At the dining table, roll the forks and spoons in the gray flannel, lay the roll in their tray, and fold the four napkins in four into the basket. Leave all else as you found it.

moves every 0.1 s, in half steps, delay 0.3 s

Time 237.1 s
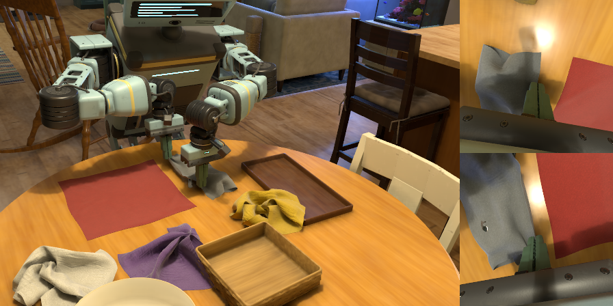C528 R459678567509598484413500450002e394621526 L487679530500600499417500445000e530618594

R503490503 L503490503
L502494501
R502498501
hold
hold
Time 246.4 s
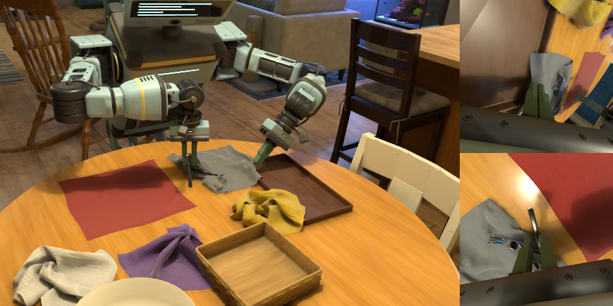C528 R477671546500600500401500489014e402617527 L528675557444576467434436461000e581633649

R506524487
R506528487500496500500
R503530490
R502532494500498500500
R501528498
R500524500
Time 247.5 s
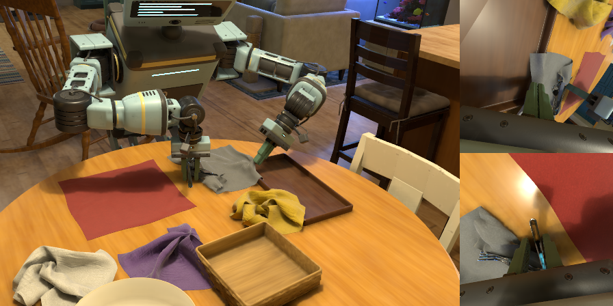C528 R478683543500600500401500487024e402623527 L528675557444576467434436461000e581633649

hold
R500500500500500500495
hold
R500500500500500500495
hold
R500500500500500500496
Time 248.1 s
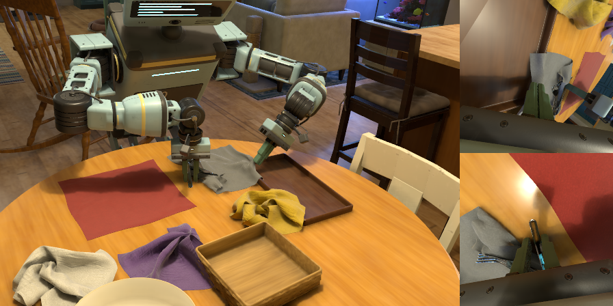C528 R478684543500600500401500487019e402624527 L528675557444576467434436461000e581633649

hold
R500500500500500500497
hold
R500500500500500500497
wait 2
R500490500
R500478500498498501500
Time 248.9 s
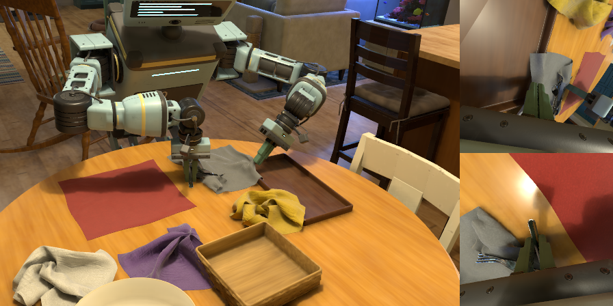C528 R478684543500600500401500487010e402624527 L528675557444576467434436461000e581633649

R501468502494496500500
R507466504494494498500
R513472506496488499497
R517484507496482499500
R512494503
R504500501500496500500e502492501
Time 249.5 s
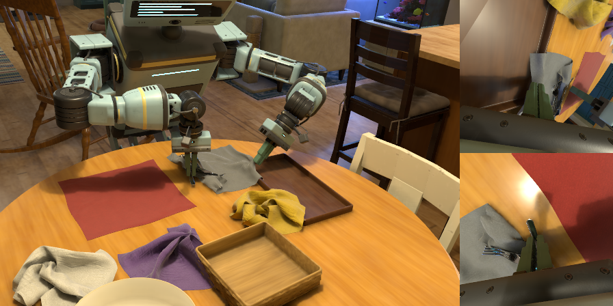C528 R479678543501600497401500484005e403621527 L528675557444576467434436461000e581633649

R500500500
hold
L500500500
R500500500500500500524
R499502496
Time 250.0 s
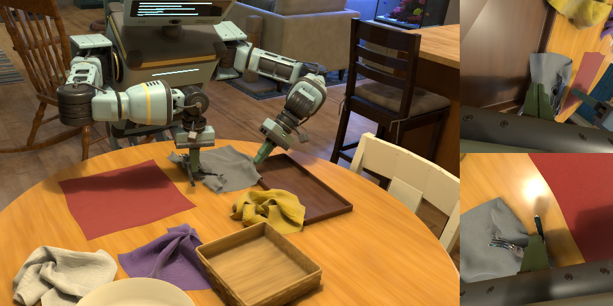C528 R481676544501600495403500476000e405619527 L528675557444576467434436461000e581633649

R497506489502500501500
R496514484506498502500
R496518484508498502500
R499522487
R500522492502500501500
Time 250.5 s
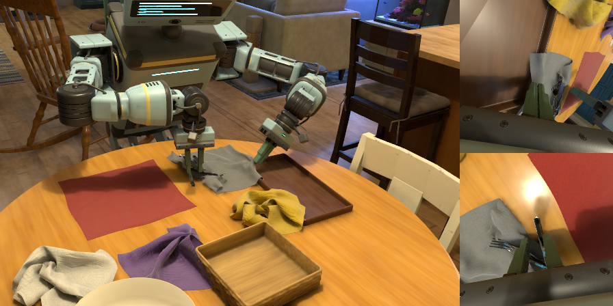C528 R481676543501600496403500476024e405619527 L528675557444576467434436461000e581633649

R499522496
R499520498
R501516498
R501512498
R500508500
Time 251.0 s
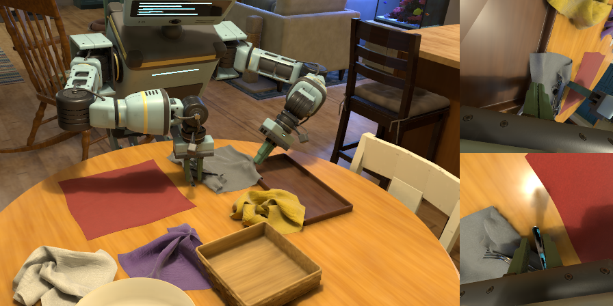C528 R480682540500600500403500475024e404623527 L528675557444576467434436461000e581633649

hold
hold
hold
R500500500502500501496
hold
